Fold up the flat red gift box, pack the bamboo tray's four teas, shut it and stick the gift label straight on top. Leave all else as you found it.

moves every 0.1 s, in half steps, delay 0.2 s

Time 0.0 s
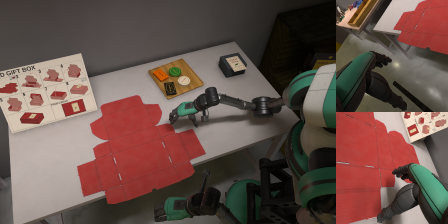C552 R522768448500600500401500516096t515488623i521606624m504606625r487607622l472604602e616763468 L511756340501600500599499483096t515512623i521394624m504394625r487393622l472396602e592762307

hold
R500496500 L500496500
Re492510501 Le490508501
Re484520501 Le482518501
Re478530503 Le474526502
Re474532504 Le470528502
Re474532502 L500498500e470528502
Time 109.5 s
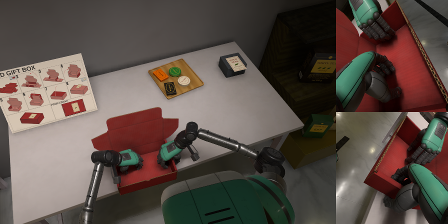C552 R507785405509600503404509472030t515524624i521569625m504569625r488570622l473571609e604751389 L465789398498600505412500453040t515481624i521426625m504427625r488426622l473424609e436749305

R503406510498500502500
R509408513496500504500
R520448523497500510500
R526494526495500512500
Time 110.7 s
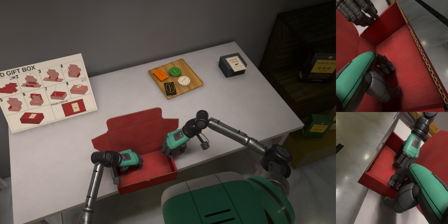C552 R511769408498600502404498472028t515524624i521567624m504566623r488570622l473571609e609746390 L465789397498600506412501453040t515481624i520425625m504427625r488426622l473424609e437749305

Ri500505502m499506505
R505544508i499506502m499507505 Lt501496500
Ri499507502m499508505
Ri500508502m500509505
R505542508i500508502m500510506 L498532500
R503530508497500490500i500509502m500510506 L500506500t501498500i501501500m500499500r500499500l500499500
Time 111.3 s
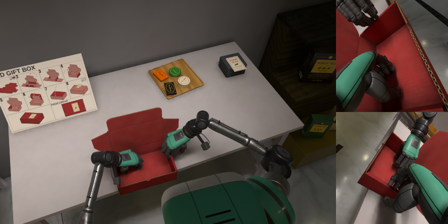C552 R511769408497600502404497472027t515524624i521566624m504566623r488570622l473571609e609747389 L465789397498600506412501453039t514481624i520425625m504427625r488426622l473424609e437749305

R502514506m500511506 L500476500i501502500m500502500r500503500l500504500
R502494506i500508502m500511506 L502436502t501496500i501504500m500504500r500505500
R500476504i500498500 L500400502i500504500
R490472503500502496500i500495499m499509504 L498392498500502500500t501493499m500501500
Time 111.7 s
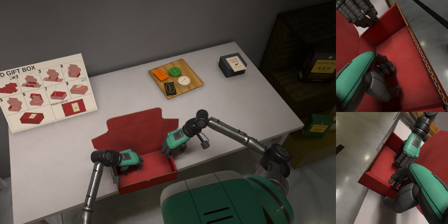C552 R511768409499600501404499472034t515524624i521575627m505570626r488570622l473571609e609746390 L465784397499600504411501453035t515478624i521428625m504428625r488428622l473426609e435748305

R478476503500504498500i500495499m500496498 L488400495500504500500t502479495i499510498m500504499
R474490508i500497499m500492496 L459434485496508498500t500498500i500501500m500501500
R474500508500504500500 L428470477494512496500t500492498i500506499m500504499
R482512505500504500500 L422496475492514497500t499511503i500496502m500499501e486476493
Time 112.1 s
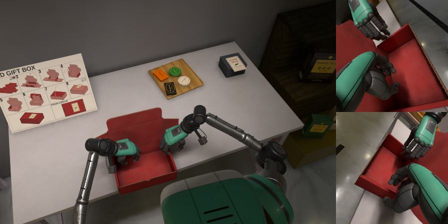C552 R508763410501600500404501473033t515524624i521570626m504573627r488570622l473571609e604746393 L462765396499600504410501456016t516464622i521435624m504432624r488430622l473427609e433740307

R492520503 L436504478494512498500i500497501
R500532500 L463518486
R502538500 L484534493498504500500i500498500
R500540500 L496554498
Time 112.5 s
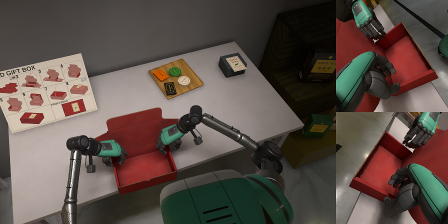C552 R506767410501600500403501475031t515524624i521569625m504570626r488570622l473571609e602747392 L449765392501600500407501463028t515474625i521432625m504431625r488430622l473427609e430737306

R500538500t500501500i500498500m500497499r500497500l500498500 L498562500t500496500i500503500m500503500r500503500l500503500
R500528498t500507500i500492500m500491499r500491500l500492500 L500548500t500490500i500509500m500509500r500509500l500508500
R500518500t500510500i500489500m500488500r500488500l500488500 L500524500t500495500i500506500m500504500r500506500
R500510500t500510500i500492500r500495500l500495500 L502510500t501488497i500506499m500503499r500507500l500508500
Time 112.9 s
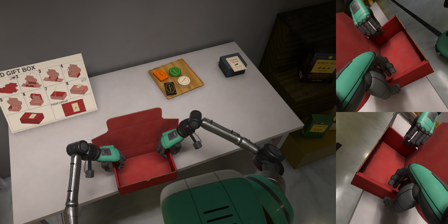C552 R506774411501600500403501475026t515526624i521567625m504567625r487566622l473568610e604749391 L448775391501600500407501464021t515471625i521434626m504435626r488434622l473431609e432741305

R500510500t500505500i500495500r500496500l500495500 L502510500t500498500i500503500m500502500r500503500l500501500
R500510498i500497500m500498500 L500510500t500497500i500505500m500505500r500505500l500504500
R500512498t500503499i500498499m500499499r500494500l500494500e506496500 L500510500t499504501l500504500
R500512500t501514495i500493497m500496498 L500512500t500493498i500504499m500502499r500502499
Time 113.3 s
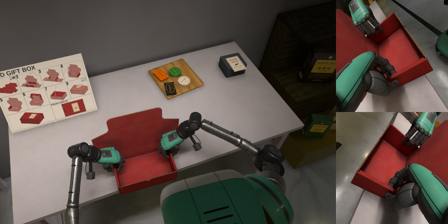C552 R506776411500600500403501475009t515534624i521558625m504558625r487559622l473560610e604750390 L448777391501600500407500464010t515465624i521441626m504439625r488440622l473437609e432741305

R502510500t503523490i499489495m500494497r501496498 L500512498t502480492i500509496m500504498r500504499l500505500
R502510500t503523491r501495498l500497499 L498510498t503471487i499514494m500506497r500504498
Rm500494498 Lt503476490i499511495m500505498l500501500
Rt503522491i500490496r500496499 Lt503478491l500502499
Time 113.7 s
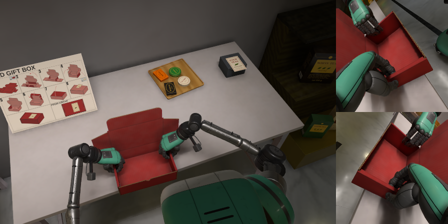C552 R506777410500600501403500475005t515536623i520555624m504556624r488557622l472557610e604749390 L448778391500600500407501464004t515463623i521444624m504442624r487442621l473441609e432742305

Ri500491496m501495498l501497499 Lt503479492i500510496m500504498
R496508502500500498500t503519492i500492497m501496498 L498508496498496500500t503481493i500509497m500503499r501503499
R478510503500490498500t503518494i500493498 L489508481498486500500t503482493i500508497l501501500
R458510505498480500500t502517494i500494498m500497499l501498499 L477508459498476500500t503483494
R444508504498472500500 L470508446498468498500t502484495i499507498m500502499r500502499
R438510504500470498500i500495498l500499500 L468508442500466498500t502485495
